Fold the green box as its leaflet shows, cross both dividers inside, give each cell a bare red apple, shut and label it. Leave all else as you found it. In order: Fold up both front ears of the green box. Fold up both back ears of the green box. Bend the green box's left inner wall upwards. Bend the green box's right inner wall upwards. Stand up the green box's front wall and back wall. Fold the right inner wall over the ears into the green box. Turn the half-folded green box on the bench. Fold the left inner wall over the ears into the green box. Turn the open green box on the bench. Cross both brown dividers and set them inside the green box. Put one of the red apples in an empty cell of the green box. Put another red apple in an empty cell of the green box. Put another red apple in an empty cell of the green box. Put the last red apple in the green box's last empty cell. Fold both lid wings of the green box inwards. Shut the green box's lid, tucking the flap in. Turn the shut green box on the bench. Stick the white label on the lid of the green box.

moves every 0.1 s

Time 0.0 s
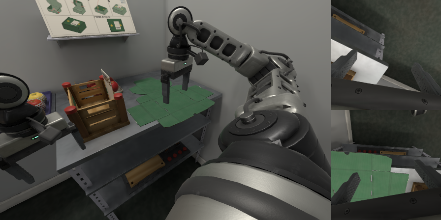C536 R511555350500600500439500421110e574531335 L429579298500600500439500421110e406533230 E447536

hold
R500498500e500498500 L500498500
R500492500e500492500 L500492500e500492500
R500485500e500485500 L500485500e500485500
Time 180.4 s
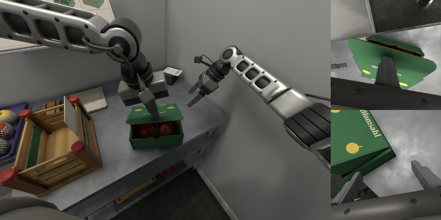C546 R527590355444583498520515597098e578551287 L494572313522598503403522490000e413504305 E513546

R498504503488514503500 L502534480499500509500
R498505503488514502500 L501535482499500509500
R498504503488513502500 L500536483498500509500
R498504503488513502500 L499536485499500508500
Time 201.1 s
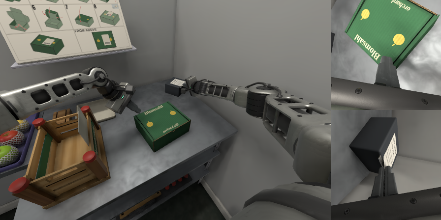C541 R532604431466539585459412524000e573554321 L472592352548585523457545422000e415537274 E476541

R503483498 L487496506499499497500
R505474497 L483495506499499497500
R503470497 L483496507499499497500
R504468497 L484497508499498497500
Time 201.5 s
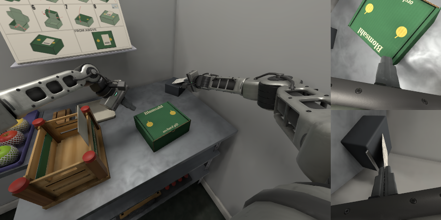C541 R533594430466540585459413525000e578546321 L466590355551583522460546421000e415538274 E476541

R503466494e514466499 L484496508499498496500
R491472482499502500500e517477495 L484495508498499496500
R476480471499504500500e518493491 L484496508498499497500
R466489465499505499500e510503495 L490498505
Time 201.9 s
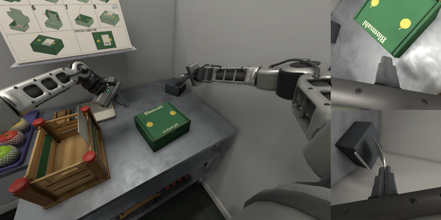C541 R529583423469541586459413527000e585537319 L459588358555581521464546419000e417539275 E476541

R464492465499507499500e502508498
R462493465499508499500e494509502
R463494465499508499500e487505506
R463495464499508499500
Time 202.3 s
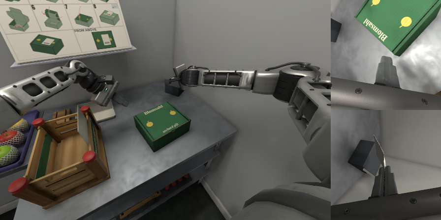C541 R513579407479543588461414533000e584540320 L458588358555581521465546418000e418539275 E476541

R465495464500508499500e479510508
R468497461499509499500e476518507
R472498458499509499500e474524505
R478499454499508498500e480530500
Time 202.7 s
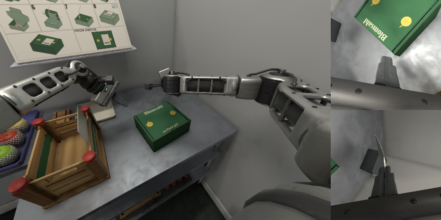C541 R499577390490544589464415538000e574546323 L458588358555581521465546418000e418539275 E476541

R486501451499506499500e483533496
R494502449499506499500e487530494
R499503449500506499500e488529492
R502504448500506499500e487530490
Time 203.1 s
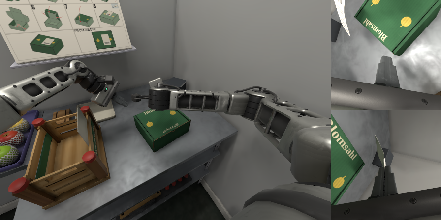C541 R495578369499545589467416542000e568560320 L458588358555581521465546418000e418539275 E476541

R503505451499505499500e486532487
R502503470500504499500e490522491
R501502490500502499500
hold
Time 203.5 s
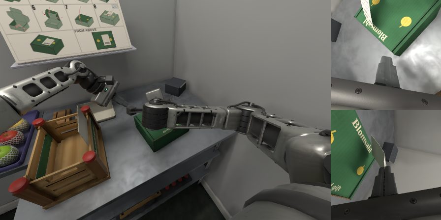C541 R496579355504546589469416544000e564569317 L458588358555581521465546418000e418539275 E476541

hold
L509507499501502500500
R500500500 L517515499501504500500
L521519499501505500500
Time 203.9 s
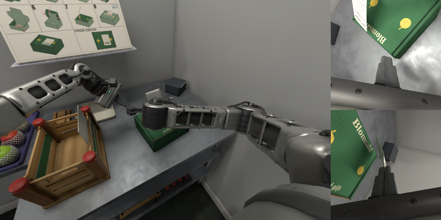C541 R496579355504546589468416545000e564569317 L462591358556580520462546420000e419541276 E476541

L521518499502505500500
L520517499502505500500
L519517499501505500500
L512511499
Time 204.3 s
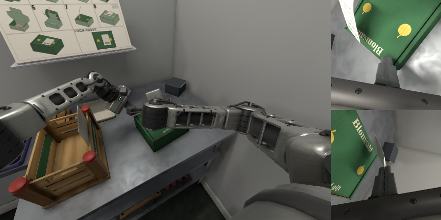C541 R496579355504546589468416545000e564568317 L470599358557580518456548424000e426545278 E476541

hold
hold
hold
R501508501503496497500e506506495 L500503501
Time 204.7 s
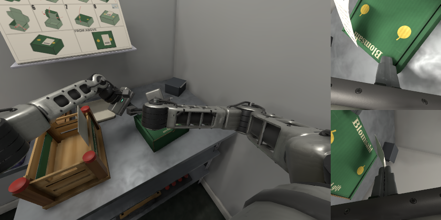C541 R496579355504546589468416544000e564568317 L471600357557580518456548424000e426545278 E476541

R503515501505493494500e512512489 L500506501
R504517499504494494500e512515487 L501507500
R504515496503496496500e510515487 L500505500
R505514492e509516486 L499505500
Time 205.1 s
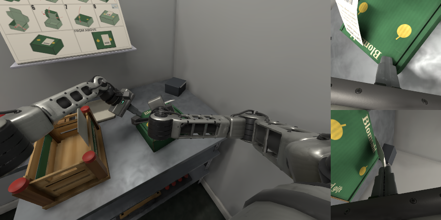C541 R497585355500541591459417537000e569574312 L471602358557580518456548424000e427547278 E476541

R507514490e508516484
R508515489499501501500e506517483 L500502500
R507517490498503502500e504519481
R505518491498504504500e500520480
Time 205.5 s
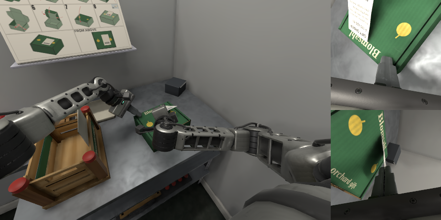C541 R501592350501541591460417538000e571582305 L471603358557580518456548424000e428547278 E476541

R504519493497505504500e499519480
R503518494497505504500e498518480
R502516496498504503513e497515482
R501510498499502502500e499509489
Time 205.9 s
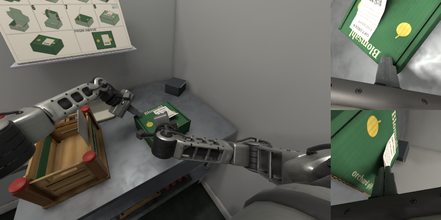C541 R502600348504545589467416544004e570589296 L471603358557580518456548424000e428547278 E476541

hold
hold
R501500499
R504500495e502504492
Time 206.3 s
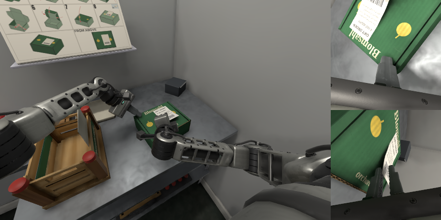C541 R502600347504545589468416544013e571590295 L471603358557580518456548424000e428547278 E476541

R507499489e504509485
R510497485e506510481
R511496484e507508481
R507498490e505505487
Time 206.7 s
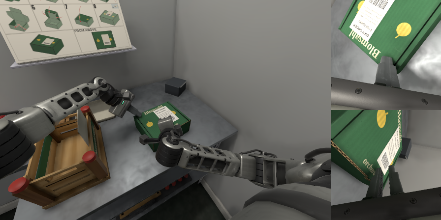C541 R506599342504545589468416544013e573593288 L471603358557580518456548424000e428547278 E476541

hold
R500500500
hold
R501499503499500500495
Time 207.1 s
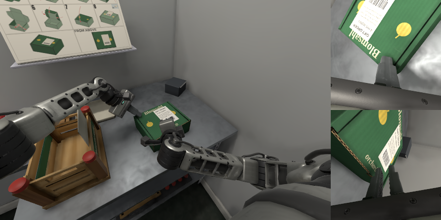C541 R507599341504545589468416544012e574594287 L471603358557580518456548424000e428547278 E476541

R504496519497497499500
R506493535494494499497
R496496541492492499500e503485522 L500501500500500501500
R482500541492491498500e490487525
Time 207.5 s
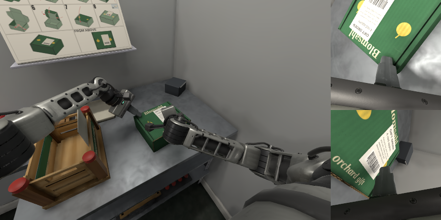C541 R507597353498552585464420548000e576590293 L471603358557580518456548424000e427547278 E476541

R475502540492491498500e481490524 L500501500
R474503537492492499500e478491521 L500502500
R478506529495494500500
R484510521498497500500
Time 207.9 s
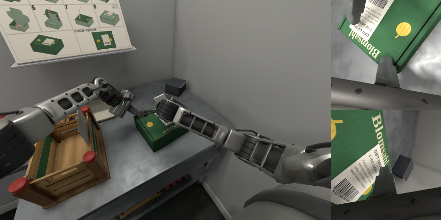C541 R497600370490561579457426551000e568586301 L471603358557580518456548424000e428547278 E476541

R491511511
R497509502
R505505492
R511503485
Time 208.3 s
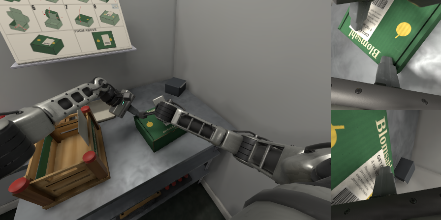C541 R496602369490561579456426551000e566587301 L471603358557580518456548424000e428547278 E476541

R516502479
R518502475e523500490
R519502473 L500502500
R519502473 L500502500500500500500
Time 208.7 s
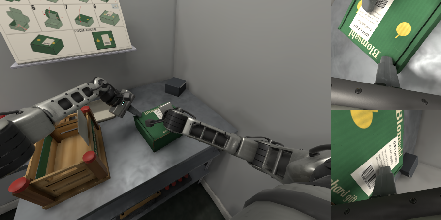C541 R504603358490560579456426551000e576587296 L471603358557580518456548424000e427547278 E476541

R518502475
R516502478
R509501487
R504501496
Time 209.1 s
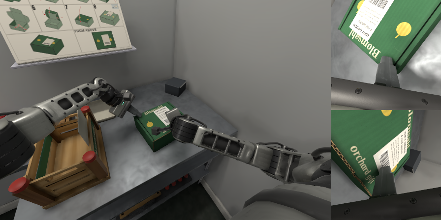C541 R509603351490560579456426551000e583587291 L471603358557580518456548424000e427547278 E476541

R500501500
hold
R500498501 L500500500
R501485504e500494509 L499492500
R503470510500500500515e497490516 L498483499500500500510
